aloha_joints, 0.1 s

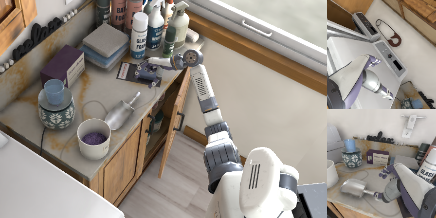R joints -24 40 89 85 79 -84 -10, 226 -736 130, 53 28 -80, 71 -66 24, 52, tips 14 13 125, 24 80 126, 7 80 125, -10 40 66, -21 39 59. L joints 46 16 -31 140 21 -87 115, 482 -6 353, 35 -91 -19, -93 -37 5, 96, tips 15 12 123, 21 -106 124, 4 -106 125, -13 -107 122, -28 -104 102. Torso joints 661. Base. Camera 479 359 1387, -19 -59 -79, -98 16 12
[0.798, 0.278, -0.538, 2.437, 0.367, -1.518, 2.000, 1.00, 0.015, 0.012, 0.123, 0.021, -0.106, 0.124, 0.004, -0.106, 0.125, -0.013, -0.107, 0.122, -0.028, -0.104, 0.102, -0.420, 0.695, 1.555, 1.490, 1.377, -1.473, -0.170, 0.54, 0.014, 0.013, 0.125, 0.024, 0.080, 0.126, 0.007, 0.080, 0.125, -0.010, 0.040, 0.066, -0.021, 0.039, 0.059, 0.661, 0.000, 0.000, 0.000]

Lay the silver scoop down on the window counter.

[0.798, 0.277, -0.538, 2.437, 0.367, -1.518, 2.000, 1.00, 0.015, 0.012, 0.123, 0.021, -0.106, 0.124, 0.004, -0.106, 0.125, -0.013, -0.107, 0.122, -0.028, -0.104, 0.102, -0.422, 0.697, 1.559, 1.491, 1.379, -1.477, -0.167, 0.55, 0.015, 0.013, 0.125, 0.024, 0.080, 0.126, 0.007, 0.081, 0.125, -0.010, 0.040, 0.065, -0.021, 0.039, 0.060, 0.661, 0.000, 0.000, 0.000]
